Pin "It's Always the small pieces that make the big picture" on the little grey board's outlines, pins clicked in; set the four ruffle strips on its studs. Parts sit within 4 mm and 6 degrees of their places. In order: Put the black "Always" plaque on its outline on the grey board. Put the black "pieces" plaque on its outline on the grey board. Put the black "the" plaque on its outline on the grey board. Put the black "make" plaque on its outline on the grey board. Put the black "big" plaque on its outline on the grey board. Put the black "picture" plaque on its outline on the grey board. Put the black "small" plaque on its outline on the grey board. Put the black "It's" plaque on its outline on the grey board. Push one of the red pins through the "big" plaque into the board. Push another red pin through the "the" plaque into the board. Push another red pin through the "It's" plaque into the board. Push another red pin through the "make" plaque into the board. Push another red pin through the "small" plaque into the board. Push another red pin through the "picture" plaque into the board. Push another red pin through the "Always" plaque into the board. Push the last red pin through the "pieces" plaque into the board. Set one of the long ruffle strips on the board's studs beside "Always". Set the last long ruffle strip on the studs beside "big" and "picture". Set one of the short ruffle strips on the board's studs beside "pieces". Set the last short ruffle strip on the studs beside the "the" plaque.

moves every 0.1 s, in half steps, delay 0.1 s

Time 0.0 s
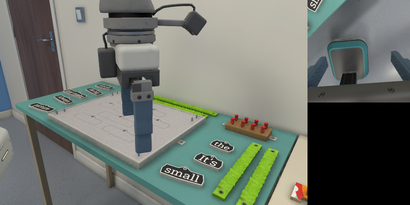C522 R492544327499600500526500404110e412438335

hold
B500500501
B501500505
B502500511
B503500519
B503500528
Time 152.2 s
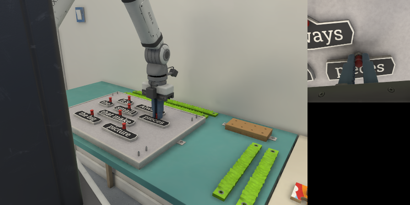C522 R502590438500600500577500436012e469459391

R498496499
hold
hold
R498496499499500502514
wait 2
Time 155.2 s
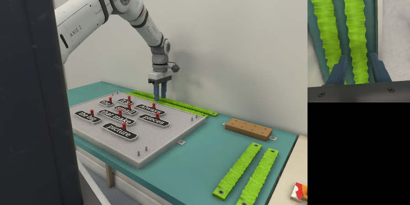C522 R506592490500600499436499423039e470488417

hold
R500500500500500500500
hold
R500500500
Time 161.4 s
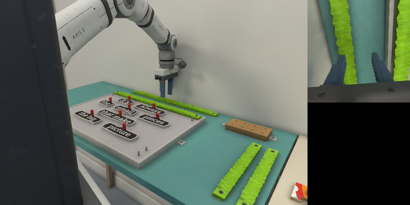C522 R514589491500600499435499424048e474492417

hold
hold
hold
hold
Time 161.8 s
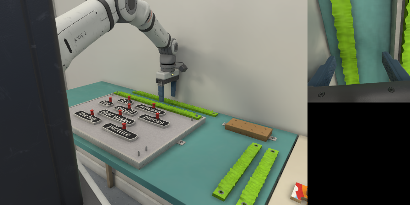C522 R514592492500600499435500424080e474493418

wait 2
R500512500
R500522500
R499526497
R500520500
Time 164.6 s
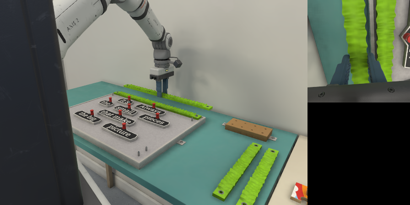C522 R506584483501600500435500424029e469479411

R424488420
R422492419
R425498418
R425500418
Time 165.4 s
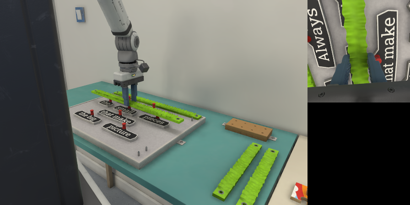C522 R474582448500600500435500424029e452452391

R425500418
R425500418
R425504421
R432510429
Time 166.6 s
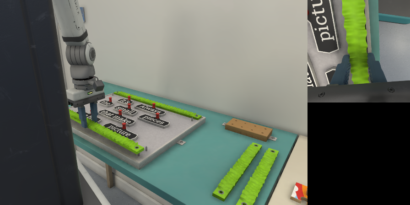C522 R446587416500600500434500425029e438443379

hold
R500502500500498500500
R502506501500496500500
R502510501500496500500
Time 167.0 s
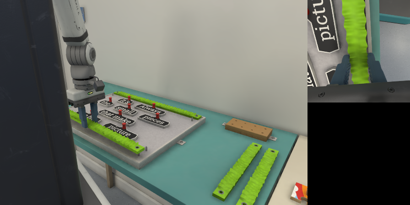C522 R446587416500600499435500424029e438443379

R500512500
R500512500
R500514500
R500514500
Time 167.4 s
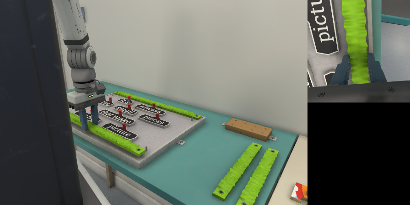C522 R446590417500600499436500423029e439445382

R500512500
R500508500
R500506500
hold
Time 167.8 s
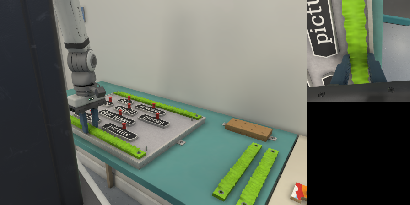C522 R446592416501600499436500423029e439446384

hold
R499502502500500500510
hold
hold
hold
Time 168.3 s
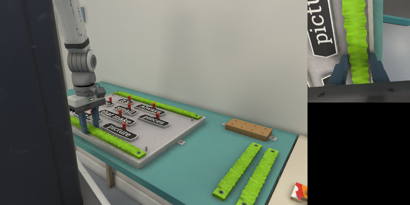C522 R446592417501600499436500423039e439446385

R500498500
R501482498
R507464495500498500500
R533458487500492500500
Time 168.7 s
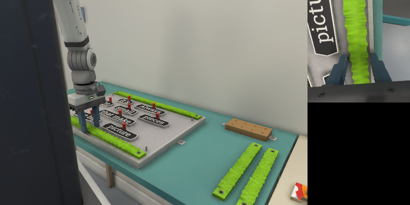C522 R446590417501600499436500423039e439445383

R563462478500484500500
R587474469500472500500
R597486463500462500500
R601496461500458500500
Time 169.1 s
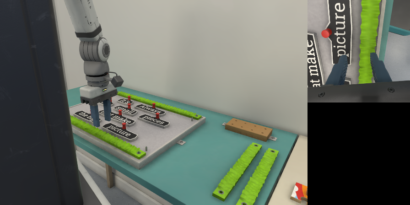C522 R460583411500600500449500414039e443441373

R603500460498456499500
R603500460498456499500
R603500460498456499500
R603500460499456497500
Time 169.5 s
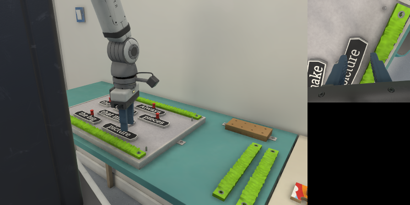C522 R481583403499600500478500403039e453442369

R603500460499456497500
R603500460498456499500
R603502460498456499500
R601502461500456500500
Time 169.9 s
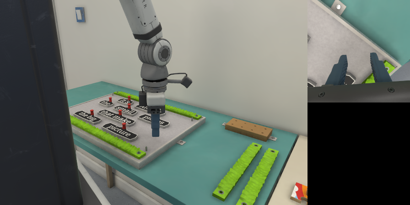C522 R502582395499600500509500400039e464444365

R601500461500456500500
R603500460499456497500
R603500460499456497500
R601502461498456499500
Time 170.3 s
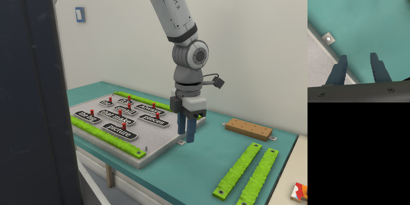C522 R524583387500600500540501409039e475448362

R601502461498458499500
R600508462500458500500
R595514462500460500500
R583526467499468497500
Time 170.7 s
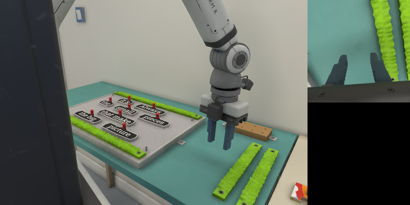C522 R545584379499600501567501425039e486454358

R565532475499478497500
R540532486500488500500
R519528495500494500500
R505516499
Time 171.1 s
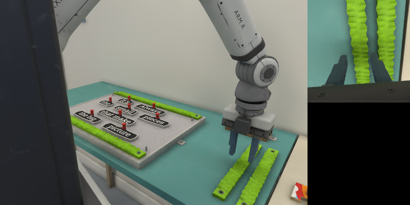C522 R557590374499600500577501436039e497462357

hold
hold
hold
R500512500
R498522499
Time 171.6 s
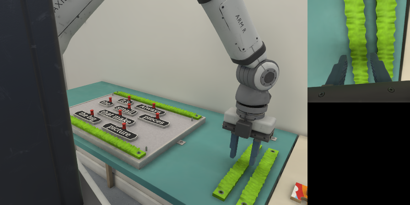C522 R557592374499600500577501436039e498463357

R498524499
R500520500
R500514500
R500510500
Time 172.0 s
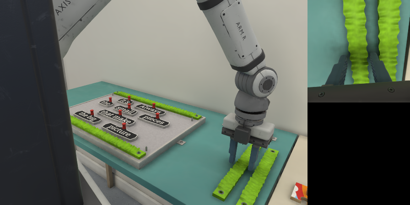C522 R557596374499600500577501436039e501465358

hold
hold
R500500500500500500485
hold
hold
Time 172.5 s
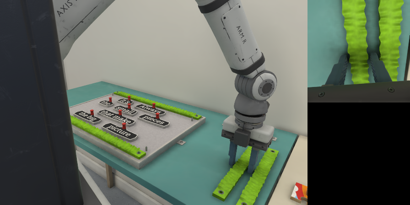C522 R557597374499600500577501436039e501466358

hold
hold
hold
R499496502
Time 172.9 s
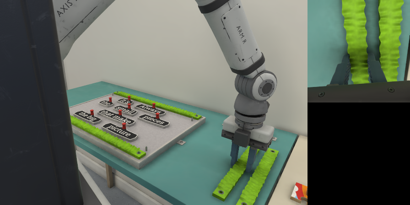C522 R557597374499600500577501436029e501466358

R498480503
R492460507
R469450526
R445454547
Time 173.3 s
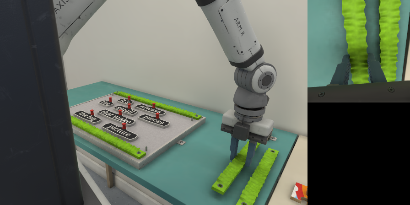C522 R556592375499600500577501436029e499464357

R427466564
R420480572
R416490574
R416496574
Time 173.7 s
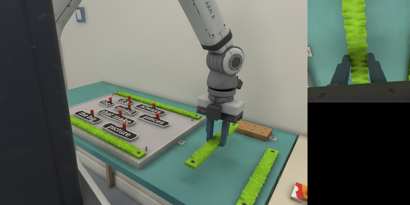C522 R540586389500600500577500436029e488456363

R415500573
R416500574
R424500569
R435502557
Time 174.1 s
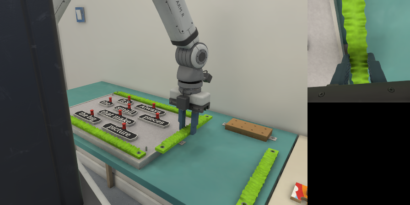C522 R523586404500600500577500436029e479453370

R454506541
R470508524
R487506511
hold
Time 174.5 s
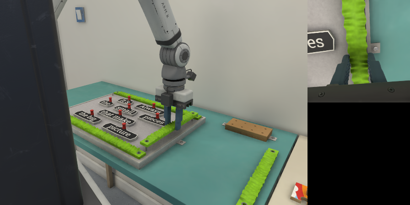C522 R514587412499600500577500436029e474452375

hold
hold
R500502500
R498506499
R498510499
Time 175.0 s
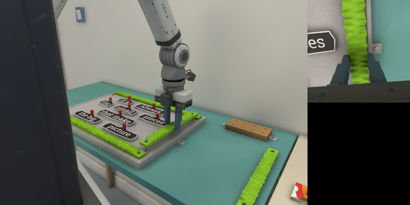C522 R514587412499600500577501436029e474452376

R500512500
R500512500
R500514500
R500514500
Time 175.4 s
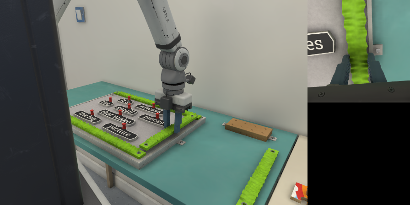C522 R513590412499600500577501436029e475453377

R500512500
R500508500
R500506500
hold
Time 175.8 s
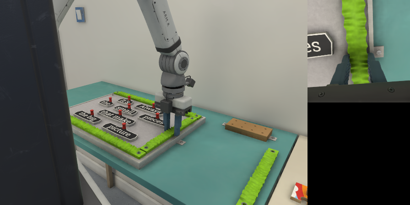C522 R513592412499600500577501436029e476455378

hold
R500500500500500500510
hold
hold
hold
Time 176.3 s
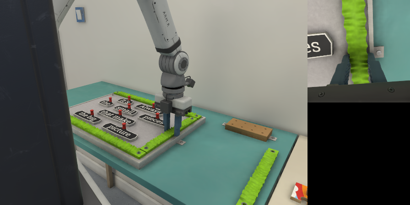C522 R513592412500600500577500436033e476455378

R500498500
R500484500
R505466496
R524458479
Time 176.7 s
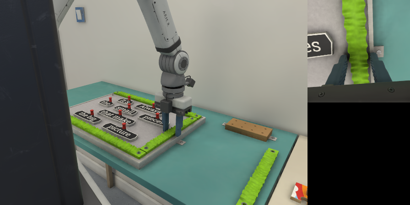C522 R513591412499600500577500436039e476454378

R545460461
R564472444
R574484434
R579494430
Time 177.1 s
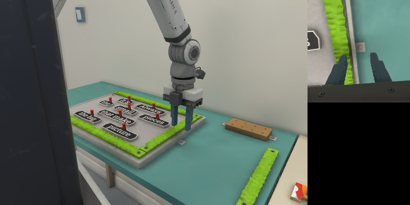C522 R522583405499600500577501436039e476451370

R581498431
R578500432498498499500
R578502432
R578502432
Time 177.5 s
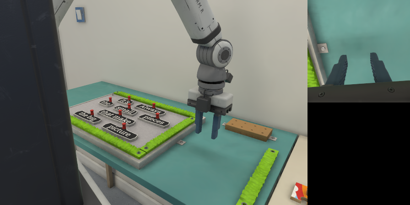C522 R539583390499600500577501436039e484453363

R578504432
R578508432500498500500
R574514434
R562526443
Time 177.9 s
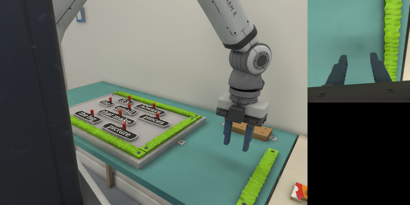C522 R555584376499600500578501437039e493458356

R550532457
R531532474
R513526489
R502516497
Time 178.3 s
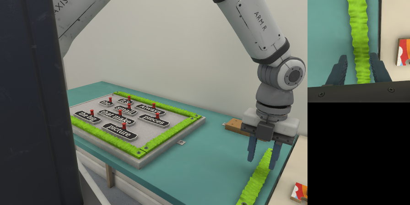C522 R566590366499600500578501438039e502465352

hold
hold
hold
R499510502
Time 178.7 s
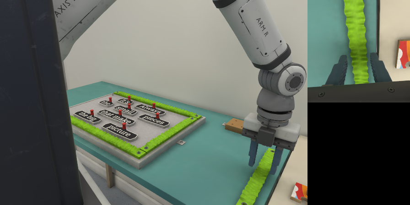C522 R566592366499600500578501437039e503466352

R500520500
R500524500
R500520500
R500514500
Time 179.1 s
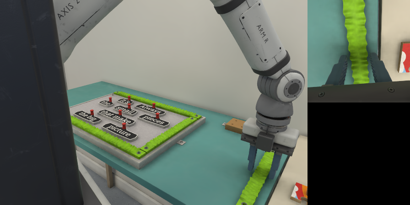C522 R566596366499600500578501437039e505468353

R500510500
hold
hold
R500498500501500498485
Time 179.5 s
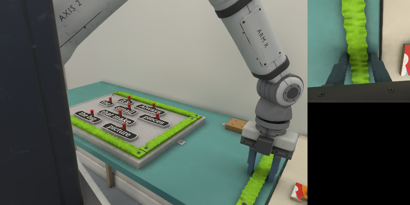C522 R566597366499600500578501437039e506470353

hold
R500500500500500500500
hold
hold
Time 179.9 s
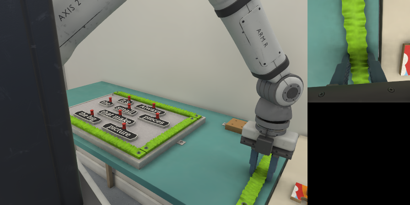C522 R566597366500600501578501437030e505469353

hold
R500498500
R499482502
R494460506
R474444522
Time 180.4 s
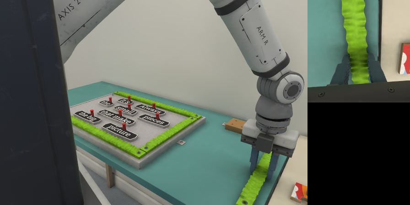C522 R566595366500600501578501437029e505469353

R451440541
R432450558
R423466567
R418482571
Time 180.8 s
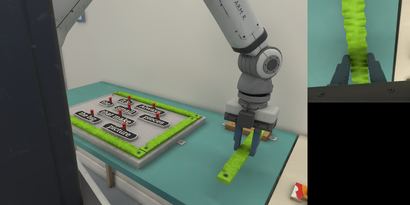C522 R555584375500600500578500437029e495459355

R416490572
R415494573
R417496573
R417500573
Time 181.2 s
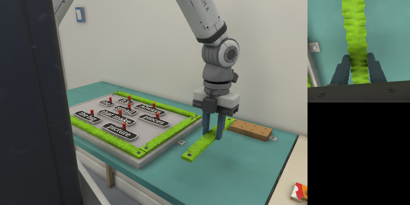C522 R538582390500600500578500437029e484453362

R416500572500502500500
R416500572
R416500572
R417500573
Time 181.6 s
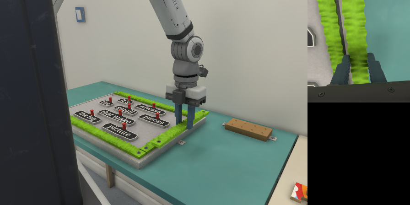C522 R520582405500600499577499437029e475450369

R416498574
R416498572
R416500572
R416500572
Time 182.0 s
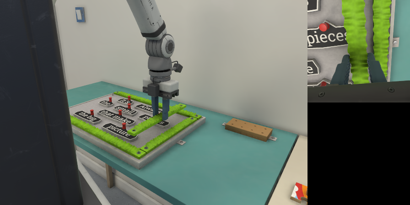C522 R502582420501600499577499437029e466449377

R416500572
R416500572502502501500
R417500573
R417500573
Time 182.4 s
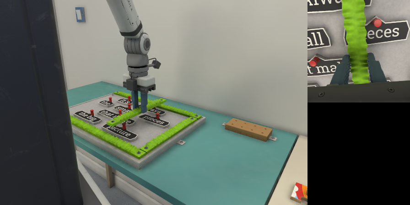C522 R484582435501600500577499436029e457450384

R417500573
R416500572
R416498572
R416500572
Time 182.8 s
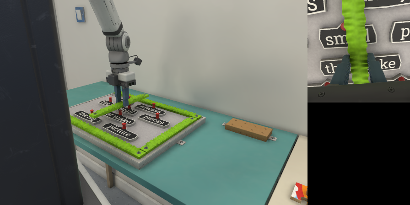C522 R466582451501600500577499436029e449452392

R416500572
R417500573
R416498572
R416500572
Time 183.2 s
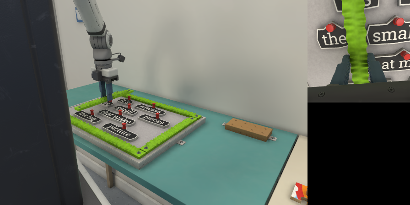C522 R449582466501600500577499436029e440456400

R418504571
R428512562
R439518550
R461522533
